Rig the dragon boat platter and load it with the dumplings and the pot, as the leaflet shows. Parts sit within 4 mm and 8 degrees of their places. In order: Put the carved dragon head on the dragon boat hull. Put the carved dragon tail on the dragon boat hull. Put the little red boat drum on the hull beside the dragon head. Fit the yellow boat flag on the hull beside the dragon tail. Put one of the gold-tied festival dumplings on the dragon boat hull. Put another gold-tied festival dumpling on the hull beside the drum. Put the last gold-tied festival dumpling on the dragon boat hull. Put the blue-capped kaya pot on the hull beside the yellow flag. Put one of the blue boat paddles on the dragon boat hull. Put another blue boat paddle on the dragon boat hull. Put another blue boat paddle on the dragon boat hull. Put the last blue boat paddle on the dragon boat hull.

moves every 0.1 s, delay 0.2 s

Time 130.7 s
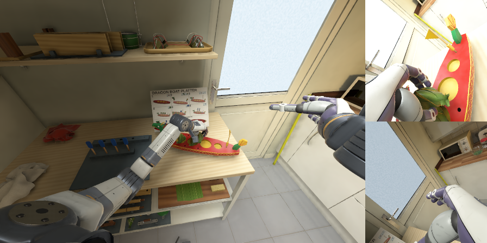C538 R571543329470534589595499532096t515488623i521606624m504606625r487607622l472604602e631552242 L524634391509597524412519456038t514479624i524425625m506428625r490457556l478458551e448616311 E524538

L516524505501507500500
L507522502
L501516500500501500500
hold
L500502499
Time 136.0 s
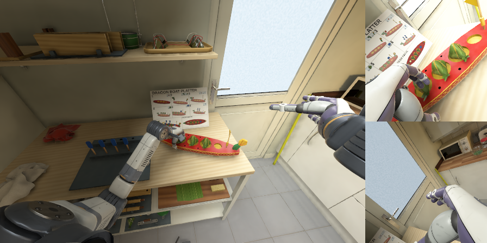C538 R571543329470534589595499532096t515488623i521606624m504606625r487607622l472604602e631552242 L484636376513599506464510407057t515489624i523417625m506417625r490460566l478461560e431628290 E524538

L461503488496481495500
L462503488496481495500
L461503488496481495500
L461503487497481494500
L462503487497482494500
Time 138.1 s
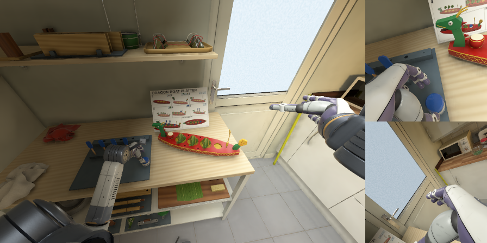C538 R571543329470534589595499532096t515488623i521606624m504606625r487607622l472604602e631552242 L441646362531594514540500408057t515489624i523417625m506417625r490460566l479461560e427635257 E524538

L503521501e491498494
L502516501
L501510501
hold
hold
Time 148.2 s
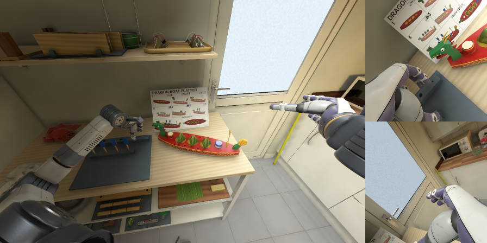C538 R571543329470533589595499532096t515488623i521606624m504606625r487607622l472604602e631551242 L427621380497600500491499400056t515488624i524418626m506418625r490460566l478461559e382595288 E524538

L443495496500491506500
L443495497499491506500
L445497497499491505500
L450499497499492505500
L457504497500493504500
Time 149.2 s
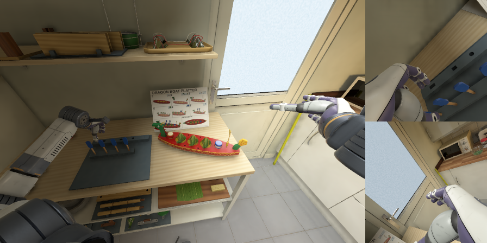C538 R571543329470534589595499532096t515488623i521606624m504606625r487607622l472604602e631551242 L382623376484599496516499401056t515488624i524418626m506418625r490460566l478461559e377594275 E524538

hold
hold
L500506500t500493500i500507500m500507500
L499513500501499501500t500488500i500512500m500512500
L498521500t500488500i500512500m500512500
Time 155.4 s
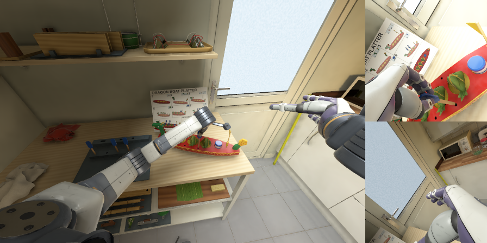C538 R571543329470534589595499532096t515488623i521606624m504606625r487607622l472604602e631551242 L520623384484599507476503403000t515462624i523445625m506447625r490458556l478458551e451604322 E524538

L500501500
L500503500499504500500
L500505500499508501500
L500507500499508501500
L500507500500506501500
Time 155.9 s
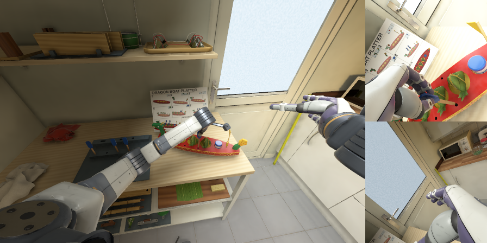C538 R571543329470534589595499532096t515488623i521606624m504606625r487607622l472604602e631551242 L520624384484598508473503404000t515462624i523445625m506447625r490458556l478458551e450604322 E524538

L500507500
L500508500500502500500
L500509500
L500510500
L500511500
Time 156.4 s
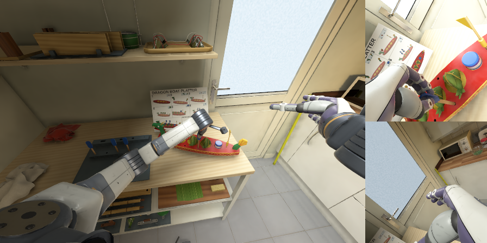C538 R571543329470534589595499532096t515488623i521606624m504606625r487607622l472604602e631551242 L520627384483598509465502406000t515462624i523445625m506447625r490458556l478458551e448606321 E524538

L500510500
L500508500
L500506500
hold
hold
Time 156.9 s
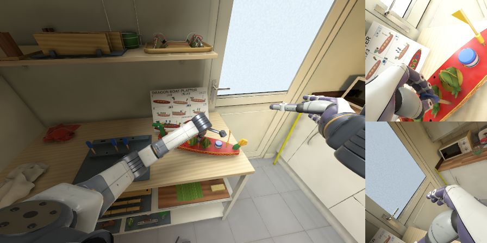C538 R571543329470534589595499532096t515488623i521606624m504606625r487607622l472604602e631551242 L520632384484598509465502406000t515462624i523445625m506447625r490458556l478458551e448607320 E524538

L500501500t500490497i499505498m500506497r500499500
L500500500t500497499i500502499m500502499
Lt500501500i500499500m500499500r500501500
Lt500503500i500496500m500497500r500501500
Lt500505500i500495500m500495500
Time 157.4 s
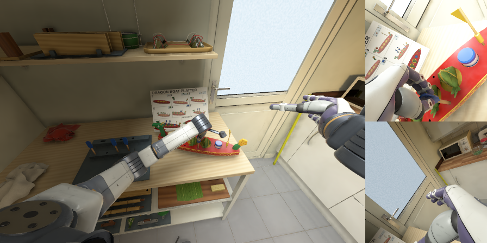C538 R571543329470534589595499532096t515488623i521606624m504606625r487607622l472604602e631551242 L520632384484598509465502406002t515463624i524445625m506447625r490458556l478458551e448607320 E524538

Lt500507500i500492500m500489500r500500503l500502504
Lt500505500i500495501m500491500r500501504l500501503
Lt500501500i500498501m500496500r500501508l501502506
L500496500t500501500i500498500m500498500l500501503
L501489500i500499500l500500503
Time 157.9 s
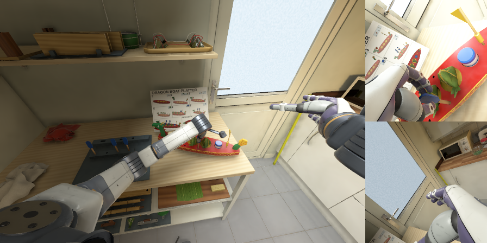C538 R571543329470534589595499532096t515488623i521606624m504606625r487607622l472604602e631551242 L520632384484598509465502406018t515470624i524437625m506436625r490459561l478460554e448607320 E524538

L499479499r500500502l500500502
L495472499499499499500
L479474499498497497500r500500501
L461483499497495494500l500500501
L445492499497494492500
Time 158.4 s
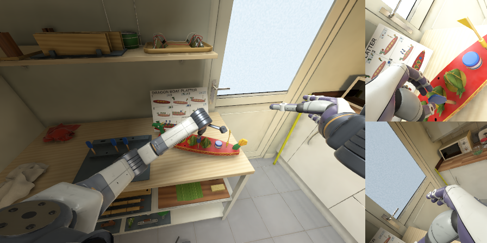C538 R571543329470533589595499532096t515488623i521606624m504606625r487607622l472604602e630551242 L517622384485599507467502406019t515470624i524436625m506435625r490460565l478460558e446605322 E524538

L439496499497494490500e445505486
L438498499497493490500e444503483
L439499499497493491500l501501501
L439500499497493491500
L439500499497494490500
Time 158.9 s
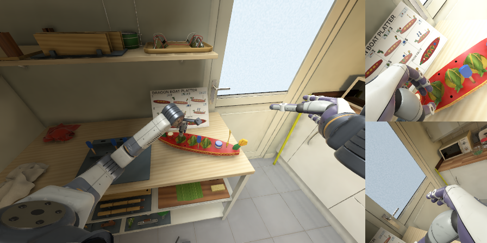C538 R571543329470534589595499532096t515488623i521606624m504606625r487607622l472604602e631551242 L486620382502600502479502402020t515470624i524436625m506435625r490460566l479461559e422607314 E524538

L438499498497494490500
L438499498497493490500
L438499498498493490500
L438500499498493490500
L438499499499493491500
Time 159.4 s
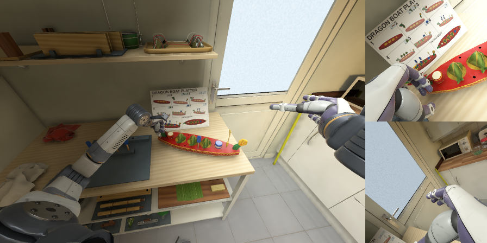C538 R571543329470534589595499532096t515488623i521606624m504606625r487607622l472604602e631551242 L460620381518598499489501401020t515470624i524436625m506435625r490460566l479461560e398605299 E524538

L438499499499493491500
L439500498499493490500
L438500498499493490500
L439500498499493490500
L438500498500493490500
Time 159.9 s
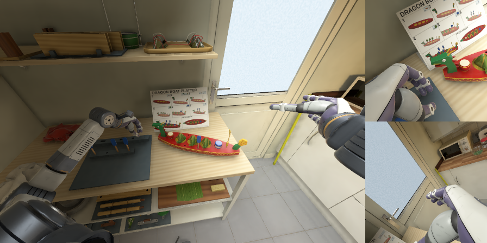C538 R571543329470533589595499532096t515488623i521606624m504606625r487607622l472604602e631551242 L427619380536593501502501400020t515470624i524436625m506435625r490460566l479461560e384602282 E524538

L439500498500494490500
L441501498500494491500
L448502498500494492500
L456506498500495493500
L470511499500496495500
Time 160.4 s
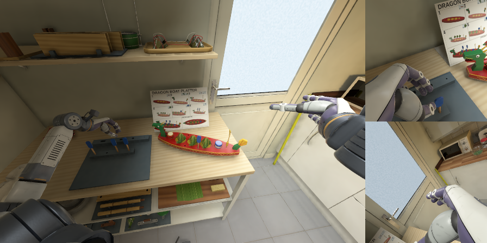C538 R571543329470534589595499532096t515488623i521606624m504606625r487607622l472604602e631551242 L402619379549587506512500401020t515470624i524436625m506435625r490460566l479461560e383604274 E524538

L486515500
L497513501500499499500
hold
hold
hold
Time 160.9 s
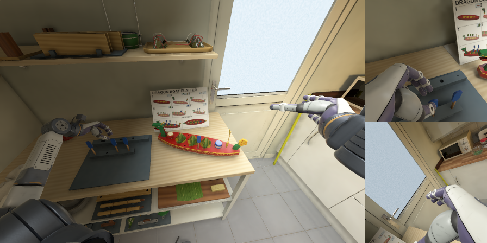C538 R571543329470534589595499532096t515488623i521606624m504606625r487607622l472604602e631551242 L394624378553584508515499401020t515470624i524436625m506435625r490460566l479461560e384606272 E524538

L502506500
L503513501500499501500
L505520501
L506522501
L506521501
L505517501
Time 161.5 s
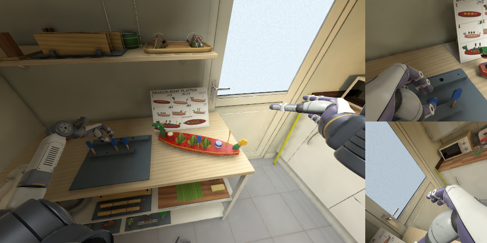C538 R571543329470534589595499532096t515488623i521606624m504606625r487607622l472604602e631551242 L395629379552585508516499401020t515470624i524436625m506435625r490460566l479461560e386608272 E524538

hold
L501503500
hold
hold
Lt500496500i500505500m500505500
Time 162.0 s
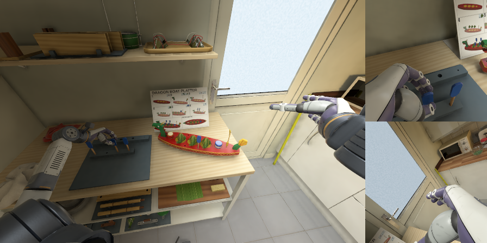C538 R571543329470534589595499532096t515488623i521606624m504606625r487607622l472604602e631551242 L397635379552585508516500401020t515470624i524436625m506435625r490460566l479461560e387610271 E524538

hold
Li500505500m500505500
Lt500497500i500506500m500505500
Lt500497500i500505500m500505500
Li500506500m500505500
Lt500497501i500506500m500505500
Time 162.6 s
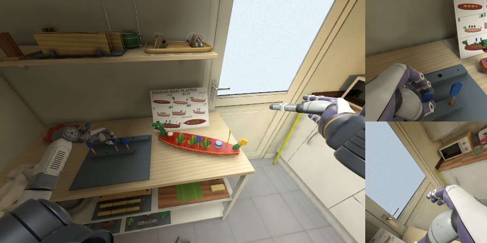C538 R571543329470534589595499532096t515488623i521606624m504606625r487607622l472604602e631551242 L397635379552585508516500401008t515466624i524443626m506442625r490460566l479461560e387610271 E524538

Lt500496501m500505500
Lt500497499i499502499m500501499
Lt501491496i498504497m500503497r500500498l500499498
Lt502485494i498506497m499505496r500500497l501500497
Lt502484494m499506497
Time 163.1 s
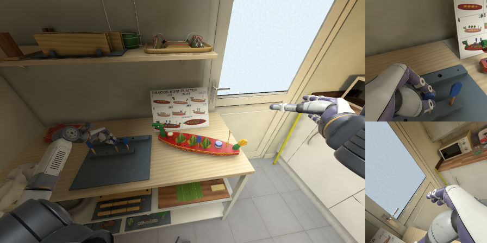C538 R571543329470534589595499532096t515488623i521606624m504606625r487607622l472604602e631551242 L397635379552585508516500401002t515464625i523449626m506446625r490460566l479461559e387610271 E524538

L500497500t502484495i499508497m499508497r500500497l501500497
L500490500t502485495i498508497r500500497
L500480500l500500498
L500471500r500500497l500500498
L500462500
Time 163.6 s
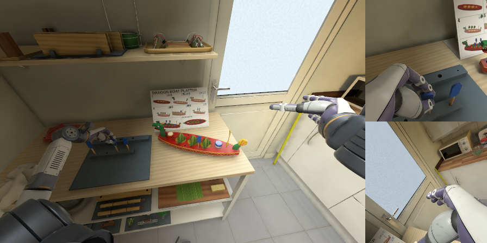C538 R571543329470534589595499532096t515488623i521606624m504606625r487607622l472604602e631551242 L397631379552585508516500401000t515463624i524448626m506447625r490460561l479461555e386609272 E524538

L500453500r500499497l500499498
L501447500
L504442501
L515446504500501500500r499499498l500499499
L530455507500503500500
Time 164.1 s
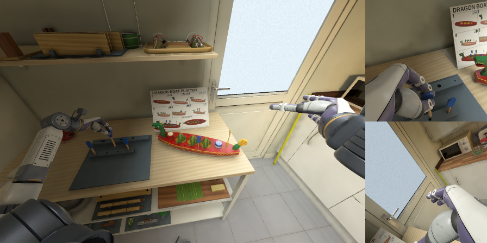C538 R571543329470534589595499532096t515488623i521606624m504606625r487607622l472604602e631551242 L397611379552585508516500401000t515463624i523448626m506447625r491459558l479460553e381601276 E524538

L545470510500504500500
L553487512500505500500r500498499l500499499
L558502513501505499500
L558510513501505499500
L557515512501505499500
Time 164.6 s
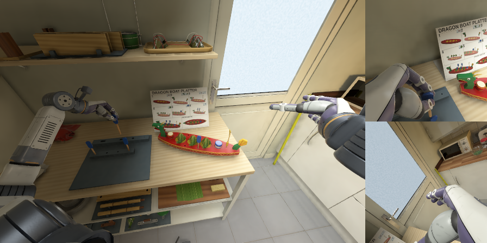C538 R571543329470534589595499532096t515488623i521606624m504606625r487607622l472604602e630551242 L415595383552585505510500401000t515463624i523448626m506447625r490458556l478458551e380593285 E524538

L557516512501505500500
L558517512501505500500
L558516513501505500500
L558515513500505499500
L559513514500505499500
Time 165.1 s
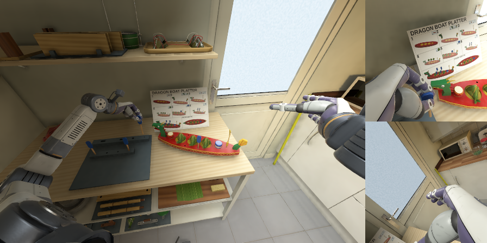C538 R571543329470534589595499532096t515488623i521606624m504606625r487607622l472604602e631551242 L446603390552585501501501400000t515463624i523448626m506447625r490457556l478458551e386594296 E524538

L559511513501505500500
L560509513501505500500
L560507513501504500500
L559505513501504500500
L559505512501505500500
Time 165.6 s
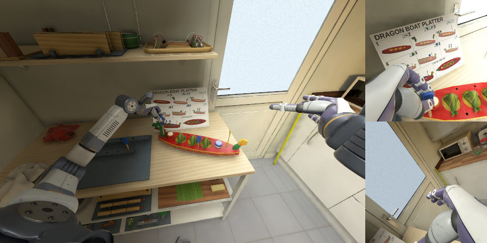C538 R571543329470534589595499532096t515488623i521606624m504606625r487607622l472604602e631551242 L473608396553585497493501400000t515463624i523448626m506447625r490457556l478458551e405600310 E524538

L560503512501505500500
L560503513501505500500
L559503513501505500500
L557506512500505500500
L555510511500504500500
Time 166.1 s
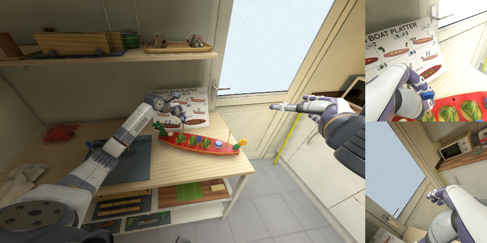C538 R571543329470534589595499532096t515488623i521606624m504606625r487607622l472604602e631551242 L502610403552585493485502401000t515463624i523448626m506447625r490457556l478458551e428601321 E524538

L545517510501503499500
L532524507501502499500
L517526504501501500500
L506523501
L500516501
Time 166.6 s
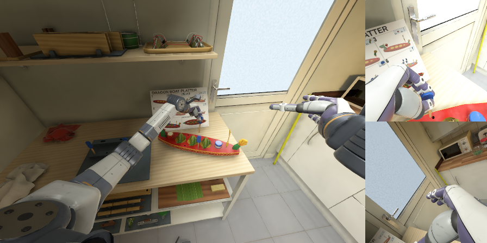C538 R571543329470534589595499532096t515488623i521606624m504606625r487607622l472604602e630551242 L524618408552585490478502402000t515463624i523448626m506447625r490457556l478458551e445600325 E524538

hold
hold
hold
L500502499500498500500
L500504498500497500500
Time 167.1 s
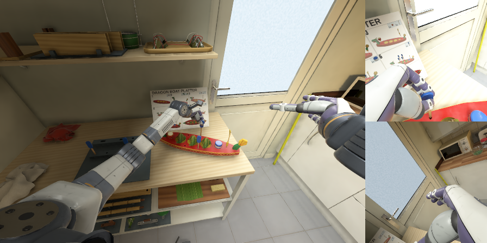C538 R571543329470534589595499532096t515488623i521606624m504606625r487607622l472604602e631551242 L525623408552585491478503402000t515463624i523448626m506447625r490457556l478458551e446601324 E524538

L501506498501496501500
L501507499
L501507499
L500508500
L500509500
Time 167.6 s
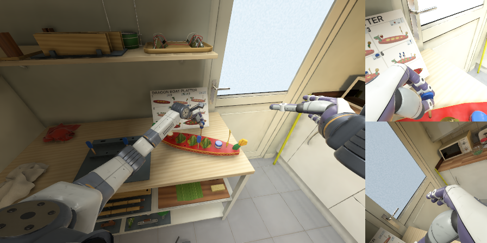C538 R571543329470534589595499532096t515488623i521606624m504606625r487607622l472604602e631551242 L525626408551586494482503402000t515463624i523448626m506447625r490457556l478458551e446603323 E524538

L499510500
L500510500
L500511500
L500509500
L500506500
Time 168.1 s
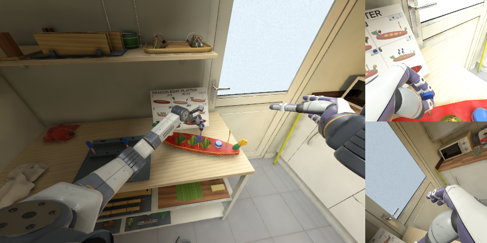C538 R571543329470534589595499532096t515488623i521606624m504606625r487607622l472604602e631551242 L525630408551586494482503402000t515463624i523448626m506447625r490457556l478458551e446604322 E524538

hold
L500501500t502484494m500506497
hold
hold
Lt501492498i499504499m499503499
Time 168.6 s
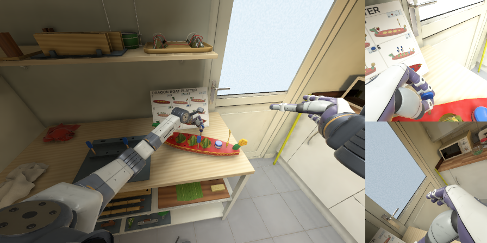C538 R571543329470534589595499532096t515488623i521606624m504606625r487607622l472604602e631551242 L525632408551585494482503402000t515462624i523448626m507447625r490457556l478458551e446605321 E524538

L500499500t500501500i500501500m499500500
Lt500503500i500498500m500498500
Lt500504500i500496500m500496500
Lt500508500i500488500m500490500r500501502l500501501
Lt500506500i500490500r500504504l501503503
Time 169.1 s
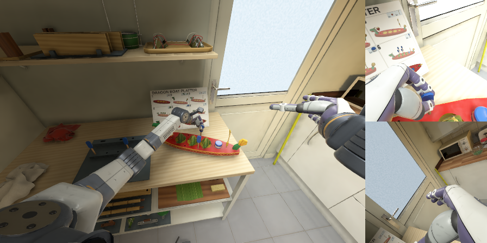C538 R571543329470534589595499532096t515488623i521606624m504606625r487607622l472604602e631551242 L525632408551586494482503402005t515466624i523446626m506445625r490457556l478458551e446605321 E524538

Lt500502500m500494500r500501505l500501504
Lr500501503l500501503
Lr500499505l500499504
Ll501501504
L499498500t500501500m500499500l501501504
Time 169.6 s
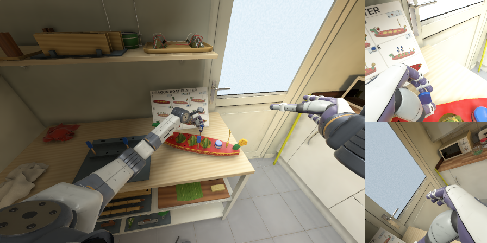C538 R571543329470534589595499532096t515488623i521606624m504606625r487607622l472604602e631551242 L525632408551586494482503402019t515470624i524436626m506436626r490459562l478460556e446605321 E524538

L497492501r500500502
L494484501
L488475500500499500500r500501501
L479472497r500501501
L465475494499497500500
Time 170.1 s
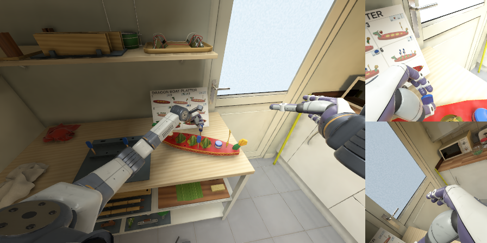C538 R571543329470534589595499532096t515488623i521606624m504606625r487607622l472604602e630551242 L523626408551586494483503402020t515471624i524436626m506435626r490459565l479461559e444604322 E524538

L452481490499496500500
L444485488499496499500e451502488
L441488487499496499500e449500485
L440489487499496500500
L441490486499496500500
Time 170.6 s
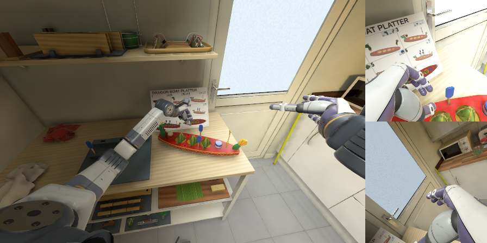C538 R571543329470534589595499532096t515488623i521606624m504606625r487607622l472604602e631551242 L497616402552585497490503401020t515471624i524436626m506435626r490460566l479461559e424604318 E524538

L441491486499496500500
L440493486499496500500
L440496486499495500500
L440498487499495500500
L440500487499496499500
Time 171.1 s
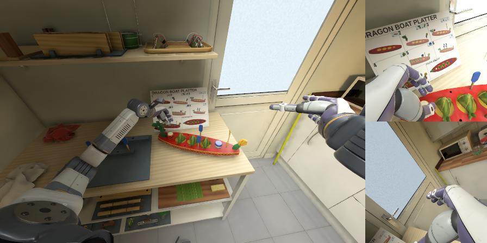C538 R571543329470533589595499532096t515488623i521606624m504606625r487607622l472604602e631552242 L468613395552585501498502400020t515471624i524436626m506435626r490460566l479461559e401601306 E524538

L441501487499496499500
L440504486499496500500
L440506486499495500500
L440508486499495500500
L441509486499495500500
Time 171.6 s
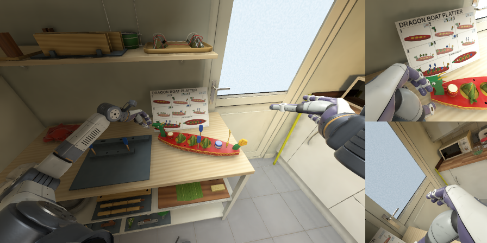C538 R571543329470533589595499532096t515488623i521606624m504606625r487607622l472604602e631552242 L442614389553585503505501400020t515471624i524436626m506435626r490460566l479461559e383595290 E524538

L442509487499496500500
L446510488499496500500
L453512490499496500500
L465515492
L481517495
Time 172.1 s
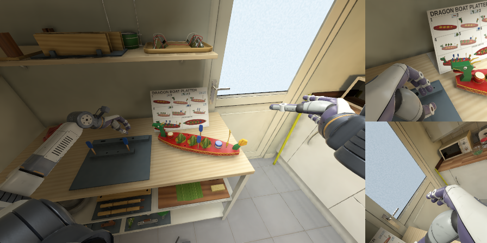C538 R571543329470533589595499532096t515488623i521606624m504606625r487607622l472604602e631552242 L415618382553584506513500401020t515471624i524436626m506435626r490460566l479461559e378596276 E524538

L494516498500499500500
L500511500
L501505500
hold
hold
